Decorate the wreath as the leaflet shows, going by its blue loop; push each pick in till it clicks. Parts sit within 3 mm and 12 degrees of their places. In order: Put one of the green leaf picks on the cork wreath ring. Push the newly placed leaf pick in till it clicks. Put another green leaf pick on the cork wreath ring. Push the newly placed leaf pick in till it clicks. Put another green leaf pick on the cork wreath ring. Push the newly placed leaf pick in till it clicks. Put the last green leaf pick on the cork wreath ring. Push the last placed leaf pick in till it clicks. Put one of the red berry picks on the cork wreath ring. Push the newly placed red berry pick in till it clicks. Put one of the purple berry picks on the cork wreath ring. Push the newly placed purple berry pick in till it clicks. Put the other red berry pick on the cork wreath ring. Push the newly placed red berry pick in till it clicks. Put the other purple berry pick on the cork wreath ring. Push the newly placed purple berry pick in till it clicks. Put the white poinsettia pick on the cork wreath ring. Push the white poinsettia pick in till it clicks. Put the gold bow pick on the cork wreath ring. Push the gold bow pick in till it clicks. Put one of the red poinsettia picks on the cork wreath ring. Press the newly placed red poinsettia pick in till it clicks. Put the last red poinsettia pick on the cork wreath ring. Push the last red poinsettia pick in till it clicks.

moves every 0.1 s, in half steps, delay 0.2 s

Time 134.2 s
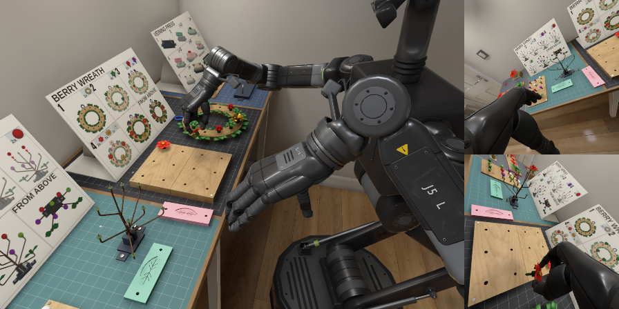C537 R475628460500600500417500444015t515526624i515568625m507545564r490542557l478542552e543613529 L518588331500600500600500504096t515512623i521394624m504394625r487393622l472396602e585584283

R512508580500482500500
R510516559499488498500
R506514534501492497500
R504506514
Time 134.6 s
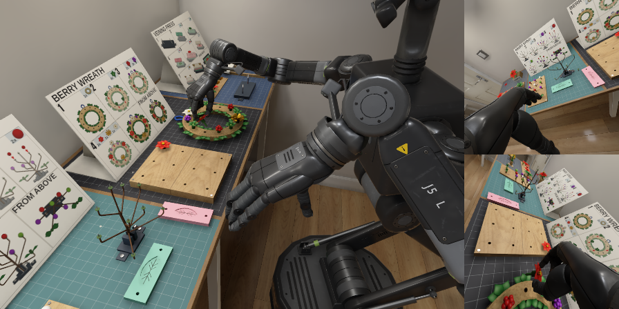C537 R478630479499600499426499432015t515526624i515568625m507544563r490543556l478542551e553612538 L518588331500600500600500504096t515512623i521394624m504394625r487393622l472396602e585584283

hold
hold
hold
hold
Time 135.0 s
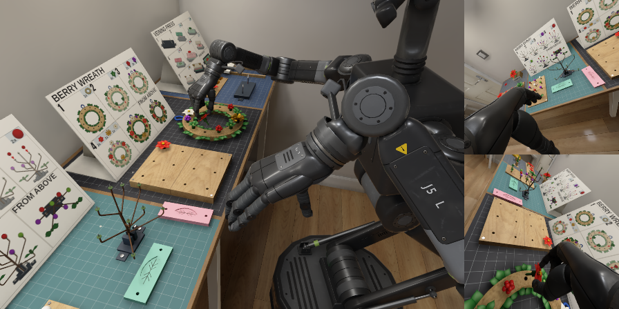C537 R478631482501600500428500431015t515526624i515568625m507544563r490543556l478542551e554612538 L518588331500600500600500504096t515512623i521394624m504394625r487393622l472396602e585584283

hold
R501498497
hold
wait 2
R504498500504498509500
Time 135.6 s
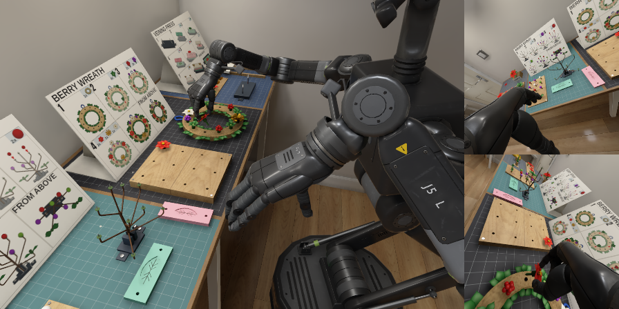C537 R478631481501600500428500431015t515526624i515568625m507544563r490543556l478542551e554612538 L518588331500600500600500504096t515512623i521394624m504394625r487393622l472396602e585584283

R506500500507496517500
R509502501510494524500
R509502501511494532500
R510504498513492536500
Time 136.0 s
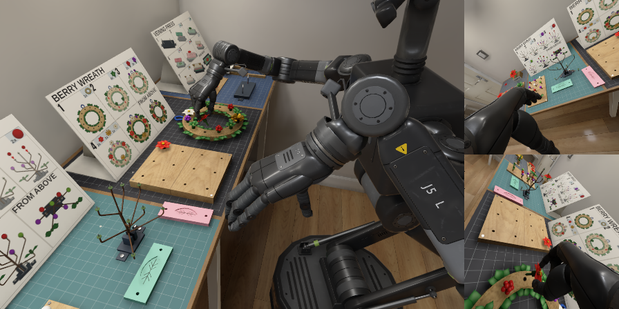C537 R478632481490599505430496429015t515527624i515568625m507544563r490543556l478542551e557613540 L518588331500600500600500504096t515512623i521394624m504394625r487393622l472396602e585584283

R513504499513492536500
R511506500513492536500
R511506500513492536500
R509506501510492535500
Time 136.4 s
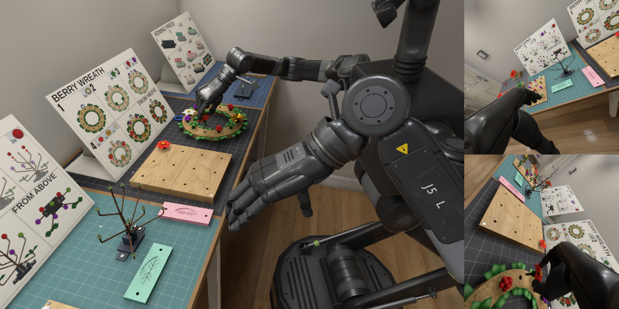C537 R479633482463592513437485424015t515527624i515568625m507544563r490543556l478542551e566613545 L518588331500600500600500504096t515512623i521394624m504394625r487393622l472396602e585584283

R509506501510492533500
R506514500508494523500t500507499i501491498m500501499
R504522500504498514500
R502516499500500506500t500508498i501490497
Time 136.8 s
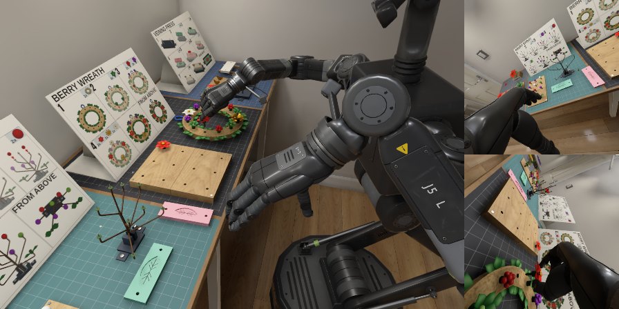C537 R480635482442580517446478419015t515526624i515568625m507545563r490543556l478542551e574613548 L518588331500600500600500504096t515512623i521394624m504394625r487393622l472396602e585584283

R502504499501500502500e503494503
Rt501510498i502491498
R501498502t501505499i501497500r500501499
Rt500495502i499506503m499498512r500498510l501497508
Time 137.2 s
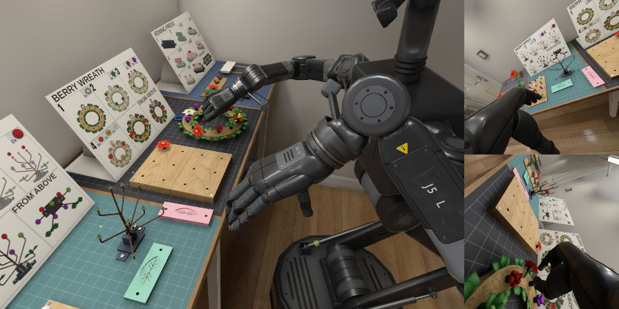C537 R480637481440578517446477419003t515534622i516559623m507545562r490543556l478542551e575612549 L518588331500600500600500504096t515512623i521394624m504394625r487393622l472396602e585584283

Rt499497502i499503502
Rt499499502i499501502
Rt500503501i500496501
Rt500505500i500495500
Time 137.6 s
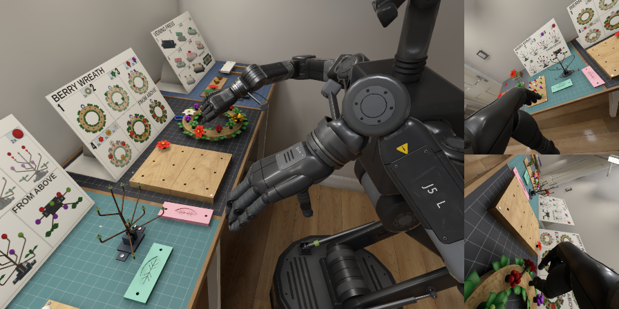C537 R480637482440578517446477419005t515532624i516562625m506543574r490540566l479539559e575612549 L518588331500600500600500504096t515512623i521394624m504394625r487393622l472396602e585584283

Rt500505500i501493500
Rt500505500i501493500
Rt500504500i501494500
R502492499t500496500i499504499
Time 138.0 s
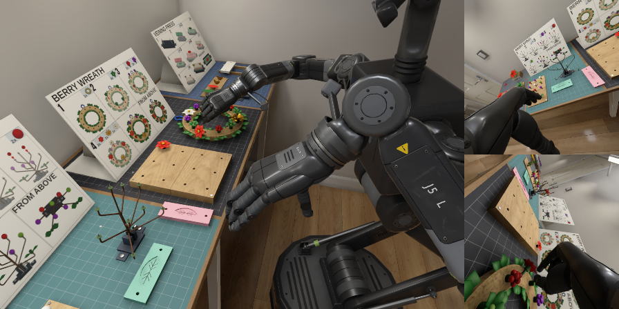C537 R480637482440578517446477419000t515538624i516556626m506543574r490541566l479539559e575612549 L518588331500600500600500504096t515512623i521394624m504394625r487393622l472396602e585584283

R502476499t500489500i499512499
R499464503498500496500t500484500i499518499
R497466508496502484500t500482500i499520500
R494474511494506474500t500486500
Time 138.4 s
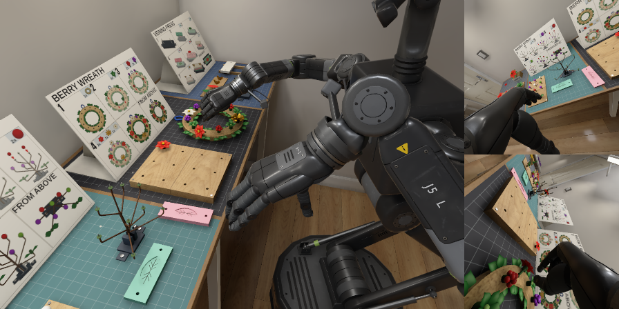C537 R480633482441579517446477419008t515530625i516563625m506544574r490541566l479539559e574611549 L518588331500600500600500504096t515512623i521394624m504394625r487393622l472396602e585584283

R495480513491508469500
R495486513489506470500
R493488514489506470500
R493488514489508468500
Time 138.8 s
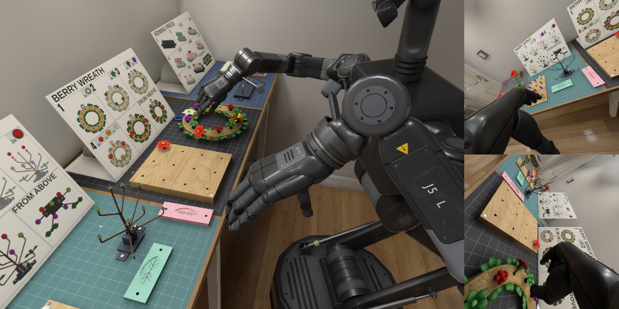C537 R479629484460590514438484423029t515517625i515577625m506543574r490541566l479539559e568609547 L518588331500600500600500504096t515512623i521394624m504394625r487393622l472396602e585584283

R495488513489508468500
R495490513487506469500
R494490516488506471500
R495490515489506474500
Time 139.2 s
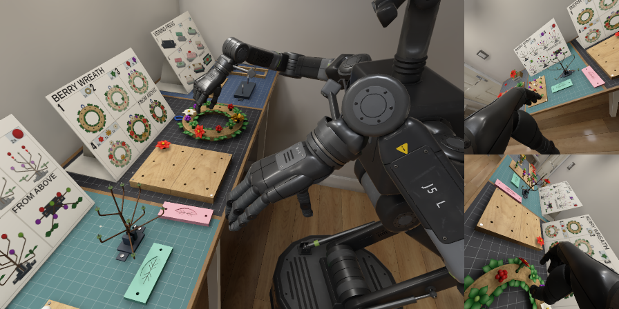C537 R479627487483598506432493427029t515516625i515577625m506543574r490541566l479539559e561609544 L518588331500600500600500504096t515512623i521394624m504394625r487393622l472396602e585584283

R496492510491506480500
R499494507495504487500
R501496502498502494500
R501498502499500498500
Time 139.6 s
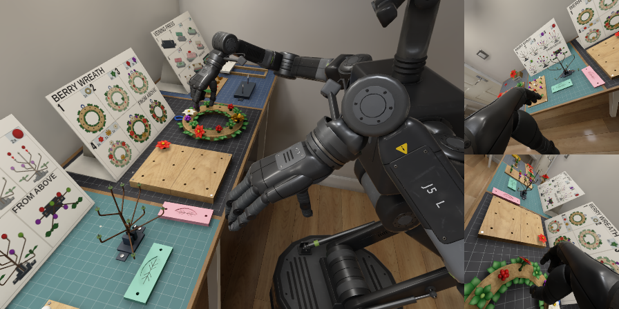C537 R478626489499600500428499430029t515516625i515577625m506543574r490541566l479539559e557609541 L518588331500600500600500504096t515512623i521394624m504394625r487393622l472396602e585584283

hold
hold
R501498497502508504500t500502500
R501498493502516506500t500506499i500495499m500500499r500500499
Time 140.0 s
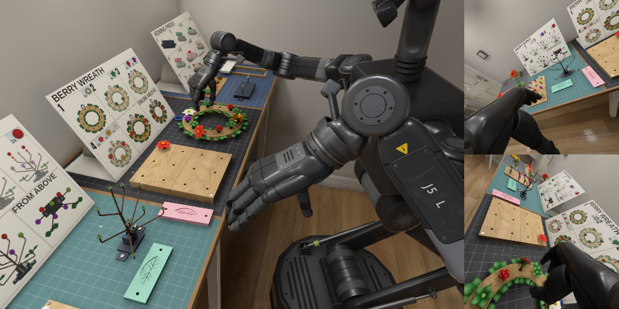C537 R478626489500600500428500430029t515516625i515577625m506543574r490541566l479539559e556609541 L518588331500600500600500504096t515512623i521394624m504394625r487393622l472396602e585584283

R501500491505526507500t500503500i500498500m501500500r500499500
R500502489507532510500t500504500i500497500
R499502487507536512500t500507499i500494499m500500498r500500498l500501498
R498504486508536509500t500501500i500498500m499500500r500501500l500501500
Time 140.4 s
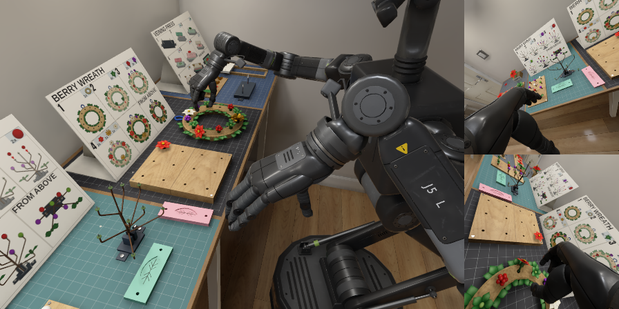C537 R477626487495600504417498444024t515520624i515574625m507543574r490540566l479539559e557609542 L518588331500600500600500504096t515512623i521394624m504394625r487393622l472396602e585584283

R498502486508536509500t500498500i500501500l500500501
R496502486508538509500m500500501r500500501
R496502486510538509500
R496502484512536508500
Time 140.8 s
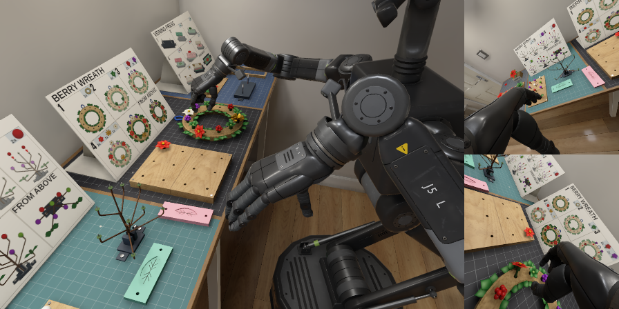C537 R476628485490599512405494469022t515521624i515573625m506543574r490541566l478539560e555610540 L518588331500600500600500504096t515512623i521394624m504394625r487393622l472396602e585584283

R496502484511536506500
R496502486511536506500
R496504486513536505500
R496504486512538503500
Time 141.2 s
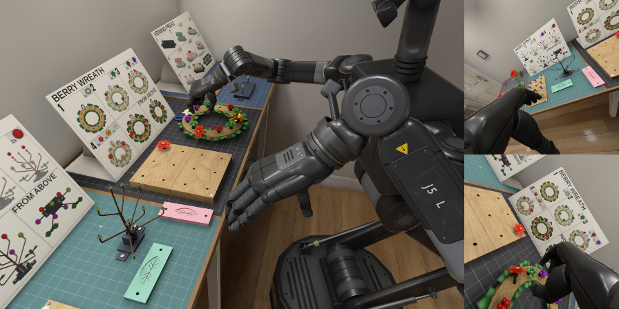C537 R475628482490597523401491495023t515520624i515574625m506543574r490540566l478539560e547612533 L518588331500600500600500504096t515512623i521394624m504394625r487393622l472396602e585584283

R496504486512536503500
R496502486512536503500e457496451
R495502489512534502500e459488454
R495502487511532500500e460456467
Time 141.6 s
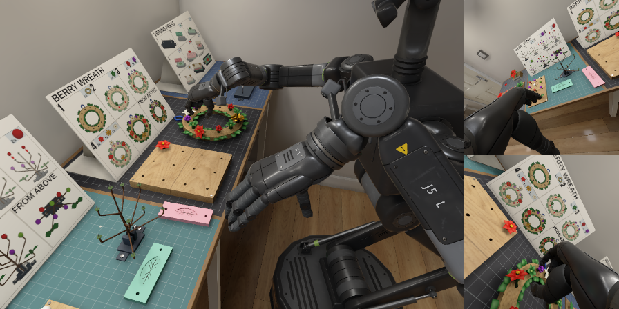C537 R474630479495594534403487521023t515520624i515574625m506543574r490540566l478539560e538613522 L518588331500600500600500504096t515512623i521394624m504394625r487393622l472396602e585584283

R496504484513530499500e459406476
R495502487513532499500e460378471
R494502492512536497500e464384457
R494504492512538497500e469404442
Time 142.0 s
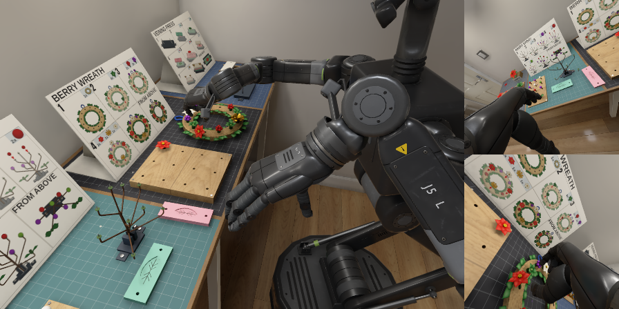C537 R473630476504590543411484542023t515520624i515574625m506543574r490540566l478539560e529596516 L518588331500600500600500504096t515512623i521394624m504394625r487393622l472396602e585584283

R493502490512536497500e470422428
R493504490511536495500e474436424
R493506490511536495500e480452422
R494510492511534495500e482474423
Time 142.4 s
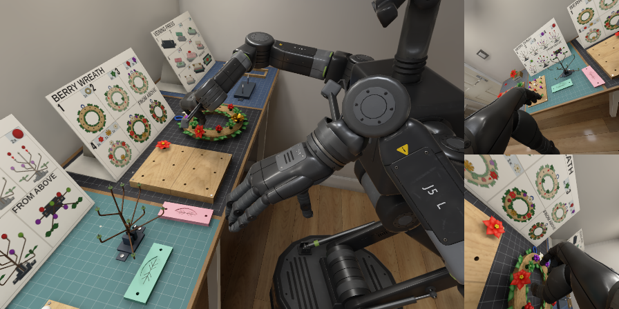C537 R472631474519586547425482564023t515520624i515574625m506543574r490540566l478539560e523579501 L518588331500600500600500504096t515512623i521394624m504394625r487393622l472396602e585585283

R498522494507526497500e487490438
R503536501504514498500e493498462
R507542510502506499500e497502484
R511538515e500498496
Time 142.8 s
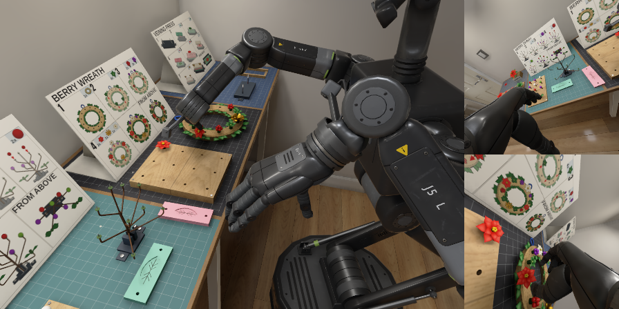C537 R471636473531582548439479576023t515520624i515574625m506543574r490540566l478539560e520575488 L518588331500600500600500504096t515512623i521394624m504394625r487393622l472396602e585584283

R513528516e501496502
R510520513
R507512510
hold
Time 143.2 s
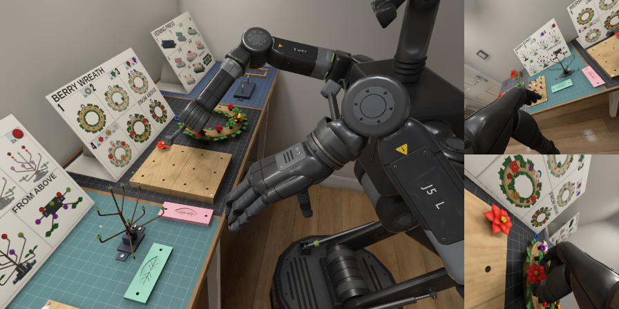C537 R473643476531582548439479577023t515520624i515574625m506543574r490540566l478539560e520575488 L518588331500600500600500504096t515512623i521394624m504394625r487393622l472396602e585584283

hold
hold
R502502504t500505500i500501500
R502504504
R502504504t500505500
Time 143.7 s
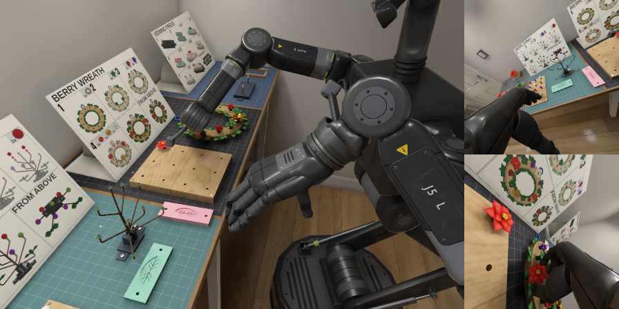C537 R473644476531582548439478576023t515521624i515574625m506543574r490540566l478539560e520575489 L518588331500600500600500504096t515512623i521394624m504394625r487393622l472396602e585584283

Rt500501500i500499501
Rt500502499i500496500m500500498r500500498l500501498
Rm500500497r500500497l501500497
Rm500500497l501500497
Rt501503500m500500497r500500497l501500498
